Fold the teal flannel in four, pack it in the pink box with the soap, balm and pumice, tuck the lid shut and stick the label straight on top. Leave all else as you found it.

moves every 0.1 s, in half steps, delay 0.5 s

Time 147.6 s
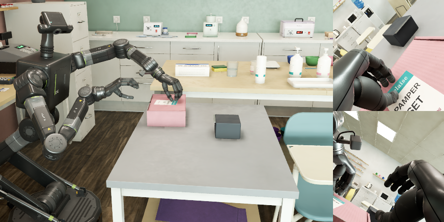C520 R460628671589544512544410506045t515517624i521577626m504577625r488577621l473579609e381668600 L510645698527595481422533554013t515467624i521439625m504439625r487439622l473436610e434595785

L443502508
L445502509
L445502509t500503500
L449502507
L465502505t501504501
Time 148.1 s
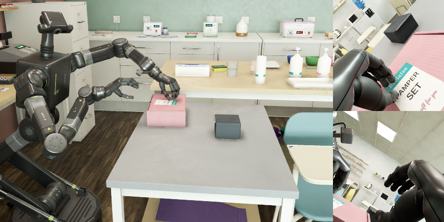C520 R460628671589544512543410506045t515517624i521577626m504577625r488577621l473579609e381668600 L503645702527594481422533554012t514466624i521439625m504439625r487439622l473436610e431594792

L484500502
hold
Lt501505501
Lt501506501i500499500m500499500r500498500l500499500
L497484499t502513501i500493500m500493500r500493500l500493500
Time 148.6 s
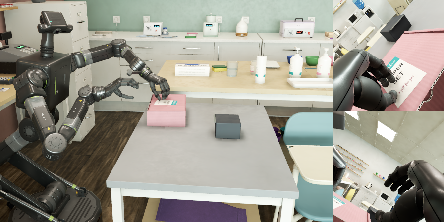C520 R460628671589544512544410506045t515517624i521577626m504577625r488577621l473579609e381668600 L491646704528594481423533554012t514466624i521439625m504439625r487439622l473436610e428596798

L498462501t502521501i500488500m500488500r500487500l500488500e496472495
L495438515t501522500i500486500m500487500r500487500l500487500
L487424537t499508499r500491500l500491499
L478420558t499499499i500496500
L476422570t499495500
L476424574
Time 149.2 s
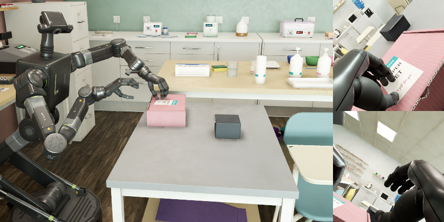C520 R460628671589544512544410506045t515517624i521577626m504577625r488577621l473579609e381668600 L491644705527595482422533554031t516478625i521432625m504432625r487432622l473429610e427594799

L475428572e442480553
L479442556e456486537
L488468529
hold
hold
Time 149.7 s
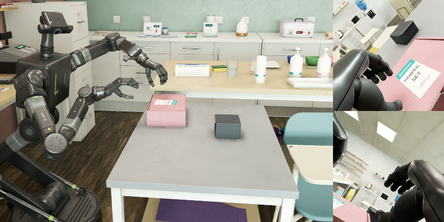C520 R460628671589544512543410506045t515517624i521577626m504577625r488577621l473579609e381668600 L487626717527594481422533554045t515484624i521423625m504424625r487423622l473421609e417587809

hold
hold
hold
hold
hold
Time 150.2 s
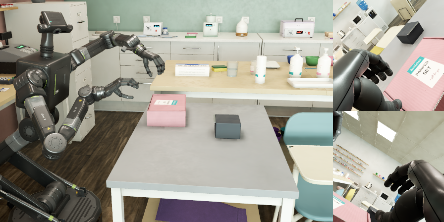C520 R460628671589544512544410506045t515517624i521577626m504577625r488577621l473579609e381668600 L485619725527594481422533554045t515483624i521423625m504424625r487423622l473421609e412586814

hold
hold
hold
hold
hold
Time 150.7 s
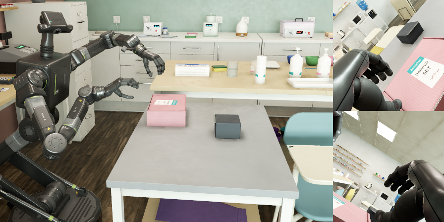C520 R460628671589544512544410506045t515517624i521577626m504577625r488577621l473579609e381668600 L485619725527594481422533554045t515483624i521423625m504424625r487423622l473421609e411586814

hold
hold
hold
hold
hold
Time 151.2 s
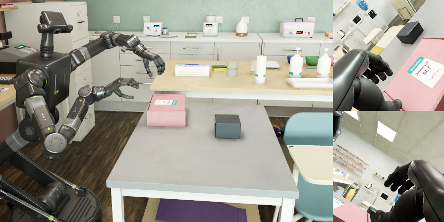C520 R460628671589544512544410506045t515517624i521577626m504577625r488577621l473579609e381668600 L485619725527594481422533554045t515483624i521423625m504424625r487423622l473421609e412586814

done
